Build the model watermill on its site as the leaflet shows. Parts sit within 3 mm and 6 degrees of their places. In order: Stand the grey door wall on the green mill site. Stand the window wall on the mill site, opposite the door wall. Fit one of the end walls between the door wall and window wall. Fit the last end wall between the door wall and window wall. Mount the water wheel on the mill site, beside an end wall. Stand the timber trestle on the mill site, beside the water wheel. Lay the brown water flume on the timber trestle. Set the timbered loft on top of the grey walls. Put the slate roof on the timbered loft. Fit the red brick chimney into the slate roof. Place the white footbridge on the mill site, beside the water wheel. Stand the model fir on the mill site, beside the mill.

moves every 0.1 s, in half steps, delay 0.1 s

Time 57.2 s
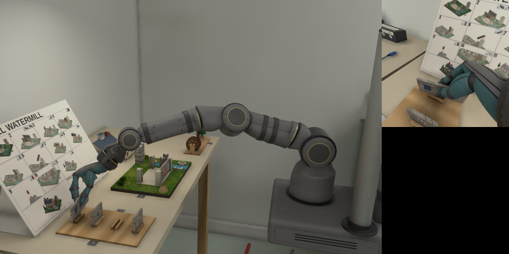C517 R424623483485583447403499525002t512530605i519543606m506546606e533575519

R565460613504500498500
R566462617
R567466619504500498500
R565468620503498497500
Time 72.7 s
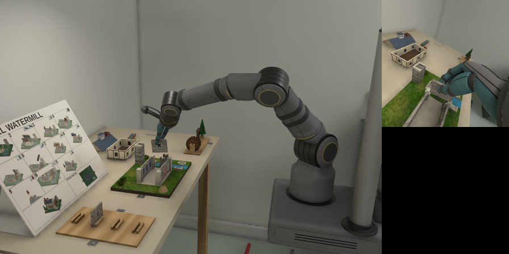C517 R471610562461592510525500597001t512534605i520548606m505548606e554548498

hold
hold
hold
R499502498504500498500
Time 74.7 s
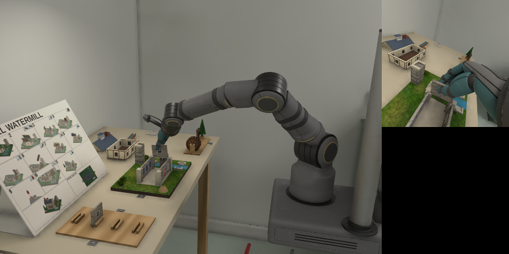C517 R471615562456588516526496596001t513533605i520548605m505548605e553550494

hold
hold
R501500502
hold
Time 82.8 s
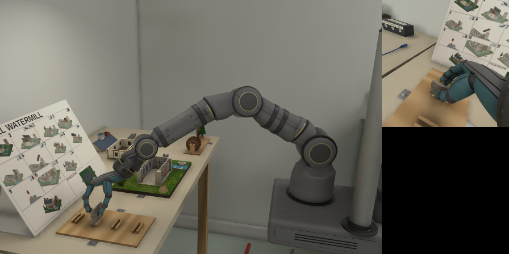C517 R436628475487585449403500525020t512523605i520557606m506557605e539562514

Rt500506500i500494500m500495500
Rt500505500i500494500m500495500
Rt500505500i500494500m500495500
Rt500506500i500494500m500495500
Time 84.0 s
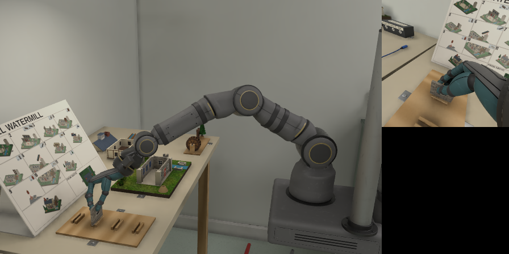C517 R436625475487585449403500525001t512532606i521546606m505547606e540561515

R522466545502528499500
R526472548504536498500
R528476551504544498500
R528476551504546498500
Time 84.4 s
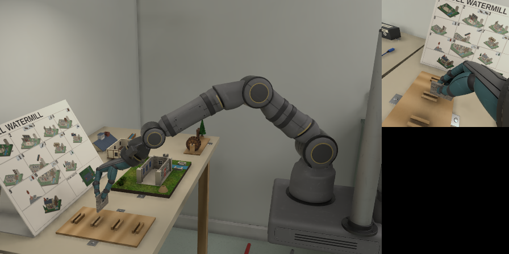C517 R440620482479586453409500541001t512532606i520546606m505548606e545554511

R527476554504546498500
R525478555504546498500
R525480555504546498500
R527480554504546498500e528488461
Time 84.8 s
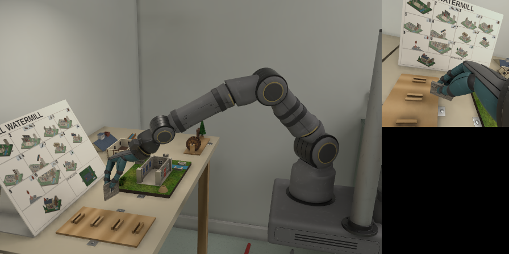C517 R444616491468586462424500565001t512532606i520546606m505548606e553548501

R527480554503546497500e525492469
R527482554503546497500
R526484552503546497500
R526484552503546497500
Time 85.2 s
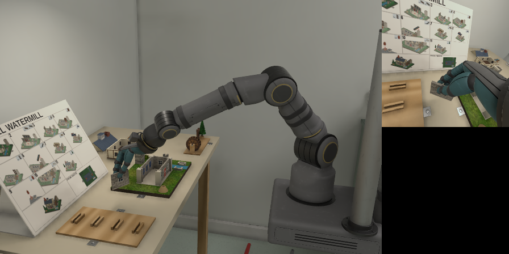C517 R449612502459588474447500585001t512532606i520546606m505548606e558546494

R526484552503546497500
R525484555503544497500
R524486553501544497500
R525488555501544497500
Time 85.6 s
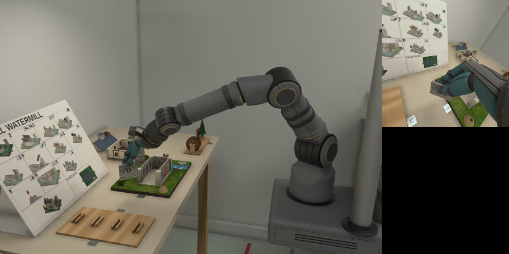C517 R453610511455589487472500596001t512532606i520546606m505548606e559547491

R526490552500546496500
R525490555500546496500
R525490555500546496500
R526494556500544496500
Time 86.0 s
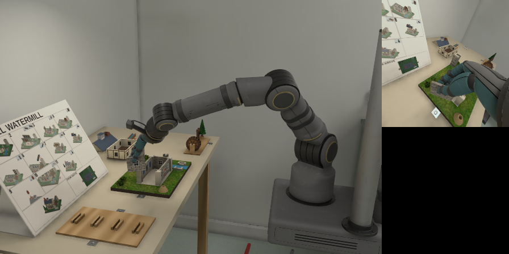C517 R457608520455589498496501600001t512532606i520546606m505548606e558548490

R526498558500542496500
R526502558500540496500
R522510554501528497500
R517518543500516500500
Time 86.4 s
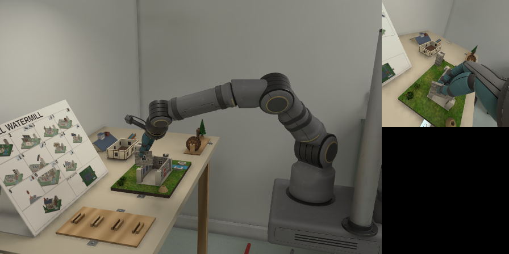C517 R462608530458590509521500598001t512532606i520546606m505548606e555550490

R512516526
R506508513
hold
R501500502
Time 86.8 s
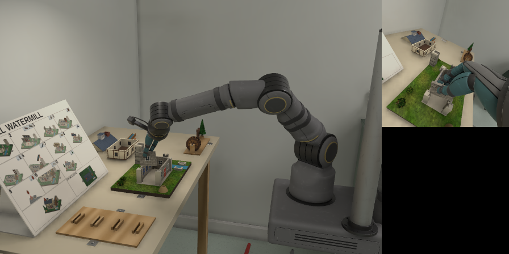C517 R464611534458590511525500597001t512532606i520546606m505548606e554551490

hold
R501500502499502498500
R500504500497512499500
R500508500496520500500
R498510501496518500500
R498510501
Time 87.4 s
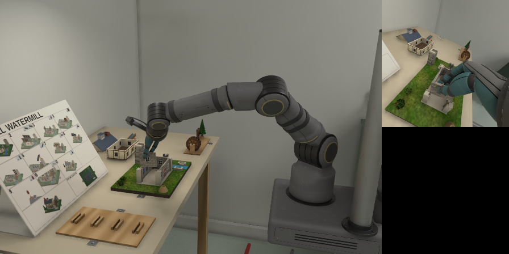C517 R464611534460591512532502595001t512532606i520546606m505548606e553552490

R499510503
R501510502
R501510502
hold
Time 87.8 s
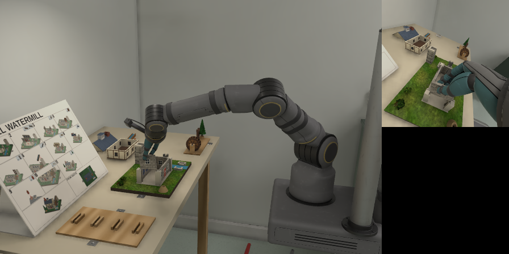C517 R464613534460591512535502594001t512532606i520546606m505548606e551554490

R498504501
R496502502
R497502503500500504500
R501504502501500508500
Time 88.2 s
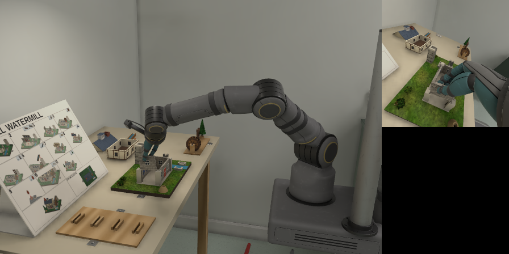C517 R463614534460591512535502594001t512532606i520546606m505548606e551554490

R504504500501500513500
R506504499502500514500
R509506500504500514500
R509506500504500514500
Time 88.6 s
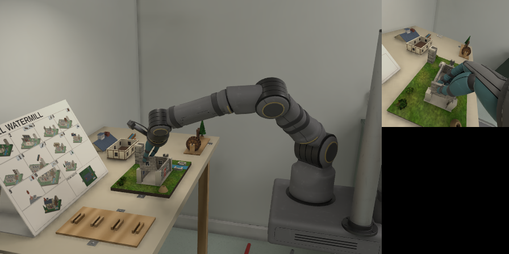C517 R464615534453587514534504594001t512532606i520546606m505548606e553553488

hold
R503502501
hold
hold
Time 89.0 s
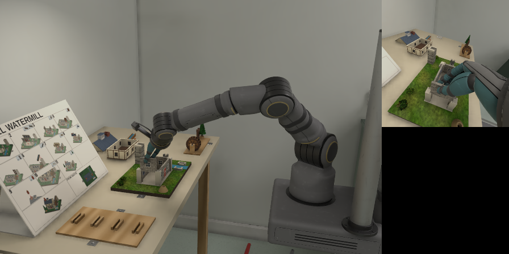C517 R465616534449585515534504594001t512532606i520546606m505548606e555552487

hold
R501514502
R501528502499500503500
R501540502
R501540502500500504500
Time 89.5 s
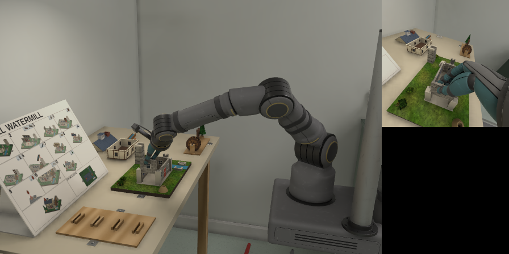C517 R465618534449585515534504594001t512532606i520546606m505548606e554553486

R501534502
R501528502499500503500
R501520502
R501518502
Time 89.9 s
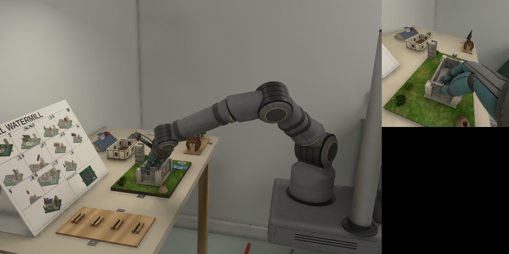C517 R465625534447584515534505594001t512532606i520546606m505548606e553555485

hold
hold
hold
Rt500505499i499498499
Rt500502500i500499500m500499500
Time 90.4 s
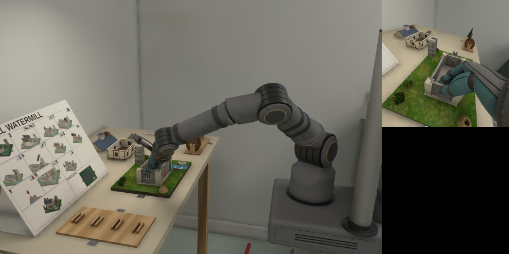C517 R465626534447584514534505594001t512532606i520546606m505548606e553556484

Rt500499500i500501500m500501500
Rt500499500i500501500m500502500
Rt500498500i500502500m500502500
Rt500497500i500503500m500503500
Rt500494500i500506500m500505500
Rt501495499i500505499
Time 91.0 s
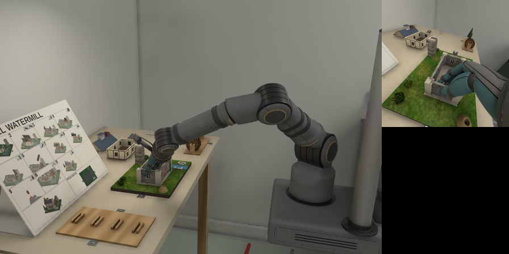C517 R465626534447584514534505594006t512530606i521548606m505550606e553556484

Rt501497499m500502500
R501500502m500499500
Rt500500499
Ri499500500
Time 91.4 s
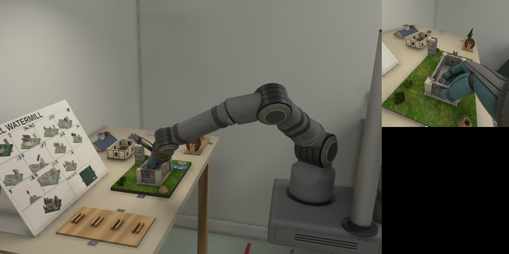C517 R465626534447584514534505594014t513526605i521553605m505553606e553556484

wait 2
R508486499t500497500i500503500m500503499
R516472497t500492500i500508500m500509499
R524460500t500487500i500513500m500513500
R528458509
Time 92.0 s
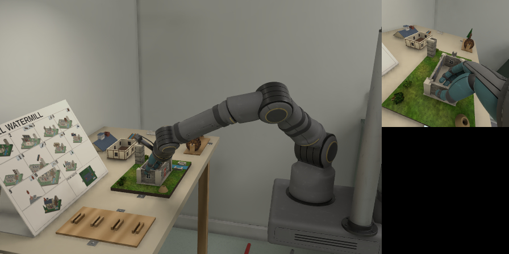C517 R466625533447584514534505594019t512524604i520555605m505555605e554555484

R535462533
R542468560501498497500
R551474589
R557476606501496497500
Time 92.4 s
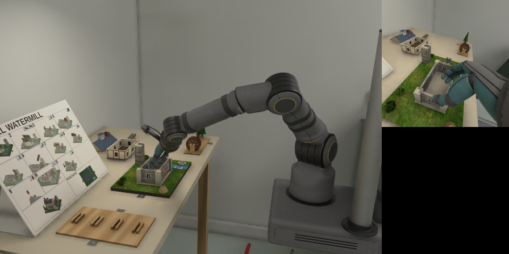C517 R472618537447584514534505594039t512513604i520566605m505565605e560549486

R560480613502496499500
R561482615502496499500
R561484615503496497500
R559484616
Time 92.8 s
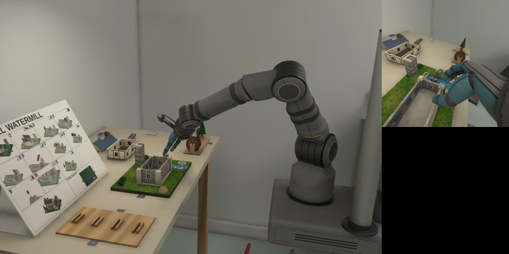C517 R482614556448584514531504595040t512513604i520566605m505565605e565542493

R559486616503496497500
R557490617502496499500
R557492617502496499500
R558494619502496499500
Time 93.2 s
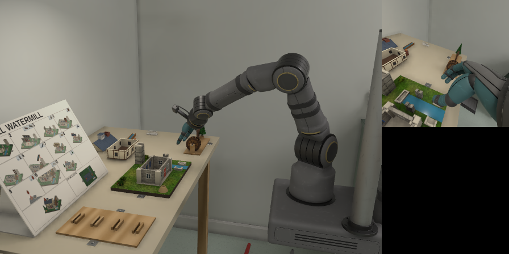C517 R493612576449585513529502596040t512513604i520566605m505565605e567538502

R558496619503496497500
R555498618
R551504613502496499500
R545510605502496499500
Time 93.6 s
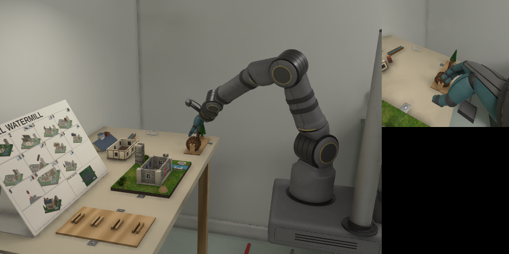C517 R503611596450586513527501596040t512513604i520566605m505565605e568537512

R533518584
R522522558
R510518531
hold
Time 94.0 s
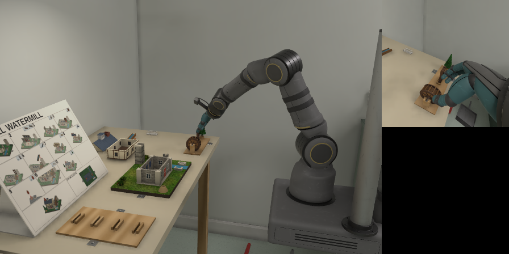C517 R510614612450586513525500597040t512513604i520566605m505565605e566538522

hold
hold
R490514502
R482530504
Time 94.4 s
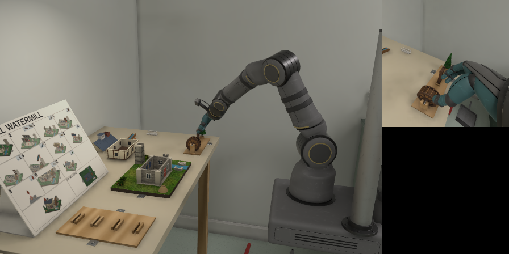C517 R510615613450586513525500597040t512513604i520566605m505565605e566538523

R476540506
R478538505
R480534505
R483530506
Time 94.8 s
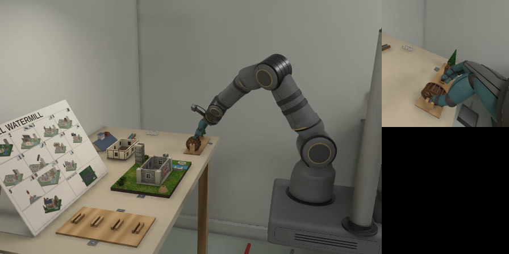C517 R506621614450586513525500597040t512513604i520566605m505565605e561542524

R488520503
R495510502
hold
hold
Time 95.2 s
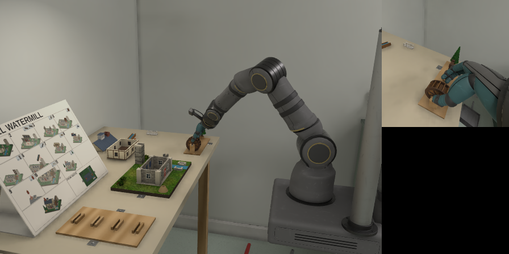C517 R505625614450586513525500597040t512513604i520566605m505565605e557544525

Rt500503500i500497500m500497500
Rt500505500i500495500m500495500
Rt500505500m500495500
Rt500505500i500495500m500495500
Rt500504500i500495500m500495500
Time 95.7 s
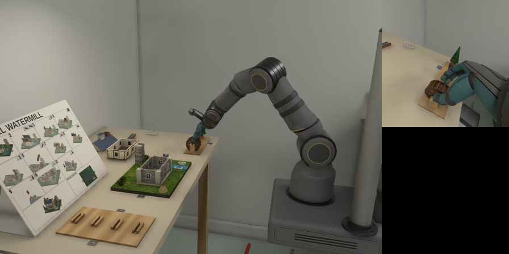C517 R505625614450586513525500597030t513518604i520561605m505560605e557544525

Rt500504500i500495500m500494500
Rt500503500i500495500m500494500
Rt500504500i500495500m500494500
Rt500504500i500495500m500494500
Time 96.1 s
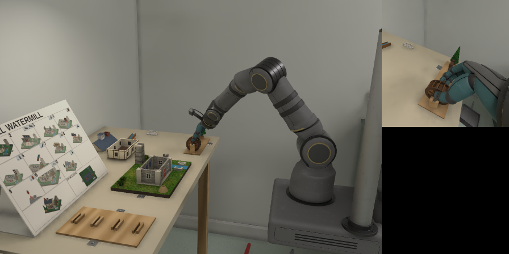C517 R505625614450586513525500597021t513521604i520556605m505554606e557544525

Rt500499500i500495500m500499499
Rt500501500i500499500m500498499
Rt500506498i500498499m500497498
Rt501512497i500497498m500495498
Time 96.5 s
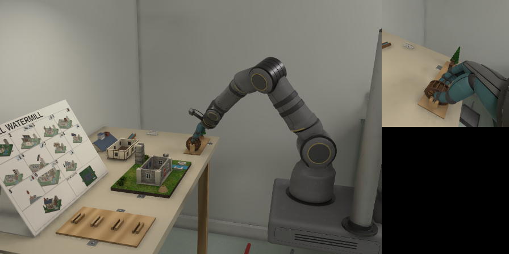C517 R505625614450586513525500597020t513520605i520553606m505553605e557544525

Rt501513497i499496498m500494498
R500496500i499495499
R498484501i499495499
R498470501
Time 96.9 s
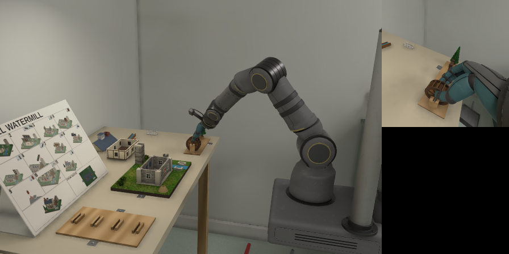C517 R505624614450586513525500597017t513522604i520553605m506552606e557544525

R498458501
R499452498
R493452490
R486454478
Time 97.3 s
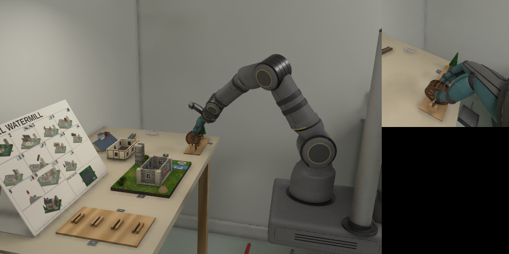C517 R504616614450586513525500597017t513522604i520553605m506552606e561541524

R467460451
R451464426e509488456
R436470402e505492447
R432476393
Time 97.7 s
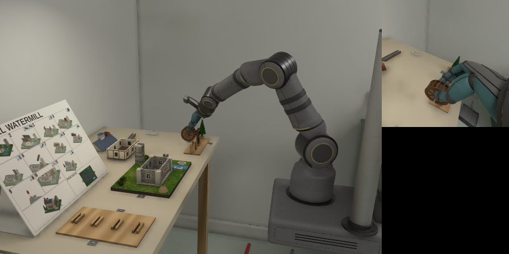C517 R498610605450586513525500597017t513522604i520553605m506552606e563539519

R427484388
R427490388
R429500392
R435512400
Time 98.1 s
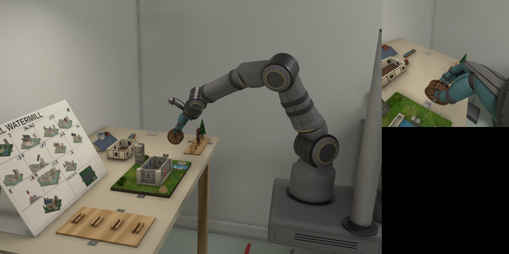C517 R486608586450586513525500597017t513522604i520553605m506552606e562539510

R450524424
R467530451
R486522478
R495512494
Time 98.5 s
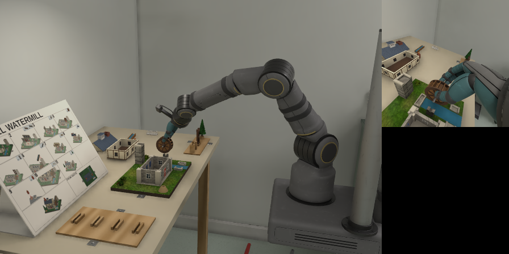C517 R477612573450586513525500597017t513522604i520553605m506552606e558543503

hold
hold
hold
R501510502501500497500
R501520502503498497500
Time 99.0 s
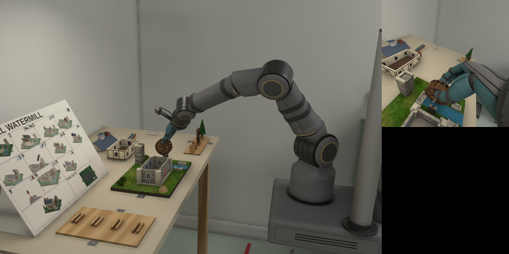C517 R477612572450586513525500597017t513522604i520553605m506552606e558543503

R500534500
R498542501
R498538501
R501530502
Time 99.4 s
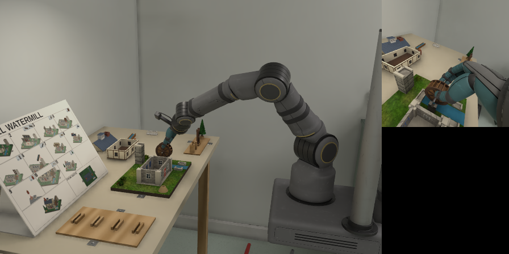C517 R477617572451586514524498597017t513522604i520553605m506552606e555545501

R501522502
R501518502
hold
hold
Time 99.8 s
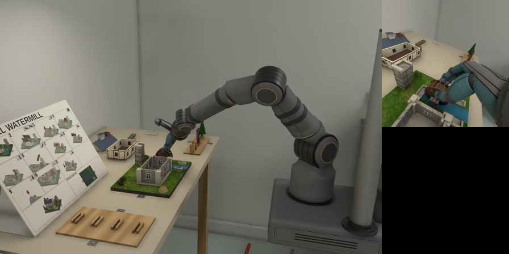C517 R477622572451586514524498597017t513522604i520553605m506552606e553548501

hold
R500500500t501508498i500496499m499495498
Rt500503500i500499500m500498500
Rt500499500i500501500m500501500
Rt500499500i500501500m500501500
Rt500498500i500502500m500502500
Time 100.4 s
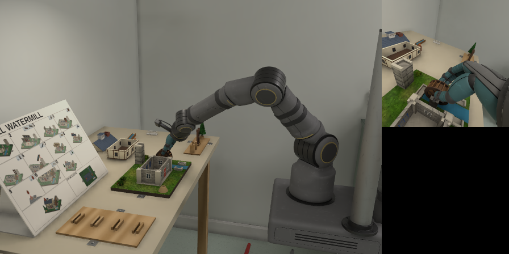C517 R477623572451586514524498597020t513521605i520554606m506553606e553548500

Rt500498500i500503500m500503500
Rt500495500i500507500m500507500
Rt500495500i500507500m500508499
R501500502t500497500
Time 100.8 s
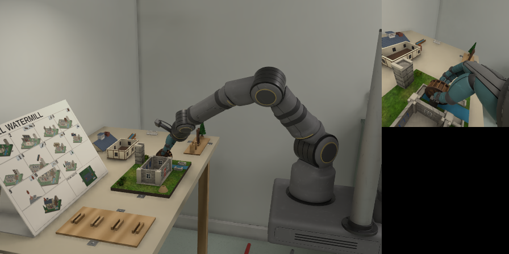C517 R477623572451586514524498597027t513518605i520558606m506558606e553548500

hold
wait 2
R501498502
R506488499
R513474499
